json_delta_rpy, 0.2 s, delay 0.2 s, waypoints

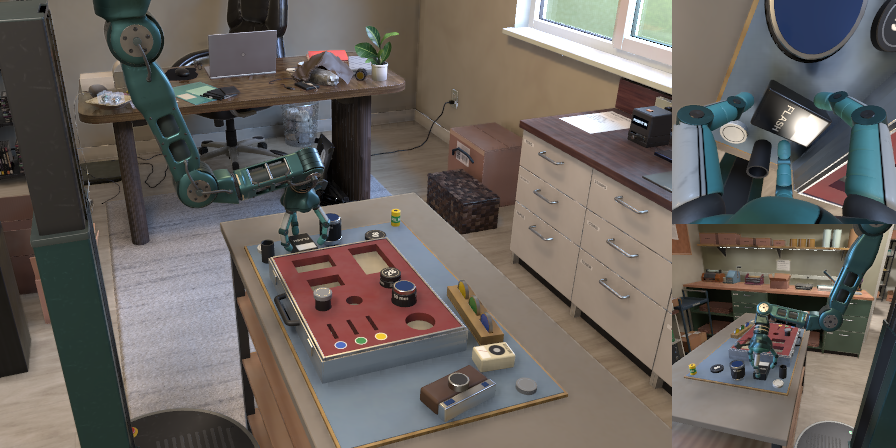R 428 81 50, 0 0 -100, 5 -100 0, 80, tips 0 -48 153, 42 24 152, -42 24 152. Base. Camera 15 -1437 885, 28 85 -45, 95 -32 -1

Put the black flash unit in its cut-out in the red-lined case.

{"arm": {"position": {"x": 0.0, "y": -0.1, "z": -5.1}, "rotation": {"roll": -0.1, "pitch": 0.4, "yaw": 0.4}, "thumb": {"thumb_x": 0.0, "thumb_y": 0.2, "thumb_z": 0.3}, "index": {"index_x": 0.6, "index_y": 0.2, "index_z": 0.3}, "middle": {"middle_x": -0.4, "middle_y": 0.0, "middle_z": 0.4}}}
